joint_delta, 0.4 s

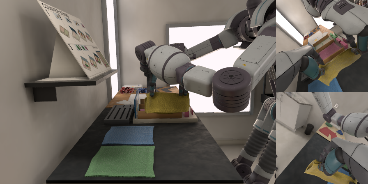R joints 78 41 -75 129 75 -63 -6, 440 54 212, 0 1 -100, 0 100 1, 2, tips 22 40 152, 30 65 153, 6 60 154. L joints 65 39 -49 108 85 -79 -36, 608 57 213, 1 0 -100, 0 100 0, 1, tips 23 -54 151, 30 -78 153, 5 -71 155. Torso joints 526. Base. Camera 597 1208 434, 7 -98 -18, -100 -7 -4

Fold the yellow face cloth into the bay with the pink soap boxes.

R497559521490559507425498t501513497i500494498m501495497 L526439479458471499518499t501490496i499504499m501507497
